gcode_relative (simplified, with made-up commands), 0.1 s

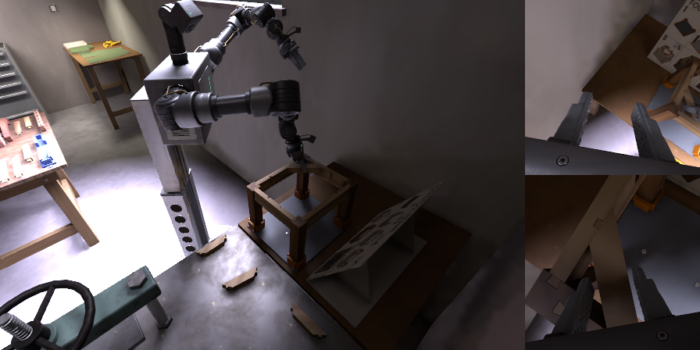R 554 -118 1072, 40 -2 -92, -8 -100 -1, 45. L 563 256 1405, 62 -29 -73, -42 -91 0, 45. Base. Camera 395 -1083 1801, -3 78 -63, 100 1 -4

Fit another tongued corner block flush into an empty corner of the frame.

T1 G91 G1 X-0.4 Y-7.0 Z16.7 A0.0 B-0.1 C-0.4 S68.5
